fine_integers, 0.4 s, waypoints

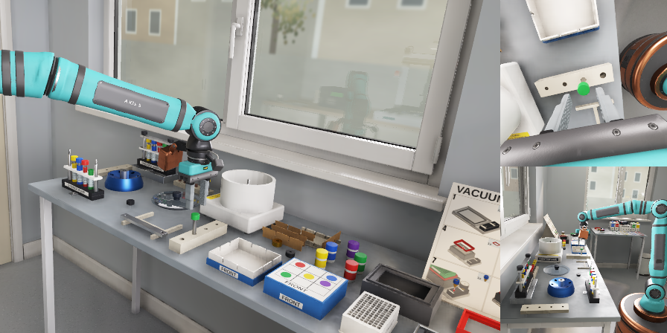R 542 -369 125, 0 0 -100, -98 20 0, 42. Camera -383 -913 533, 89 38 -26, 41 -90 10
54212,-36875,12472,19801,-24358,-11,4243

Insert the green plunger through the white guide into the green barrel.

54279,-36798,8893,19803,-24360,-15,4243
